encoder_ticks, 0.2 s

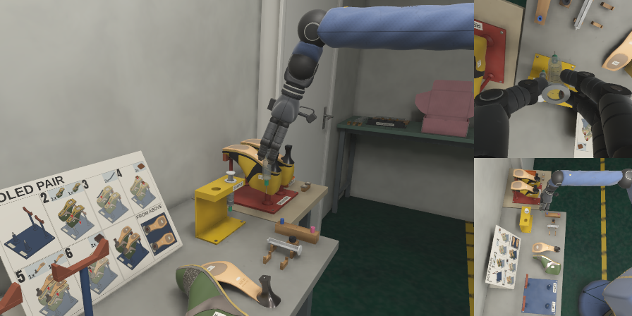R joints 103 8 -97 70 -71 15 -1, 926 163 1114, 11 28 -95, -92 40 1, 15, tips 0 -18 176, 15 19 178, -15 20 178. Torso joints 730. Base. Camera -11 377 1380, 95 -12 -28, -12 -99 2
3217,2143,941,2849,1240,2216,2039,15,0,-18,176,15,19,178,-15,20,178,730,0,0,2048

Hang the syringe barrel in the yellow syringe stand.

3256,2081,905,2790,1243,2266,2061,1,0,-9,173,15,11,175,-15,12,176,729,0,0,2048
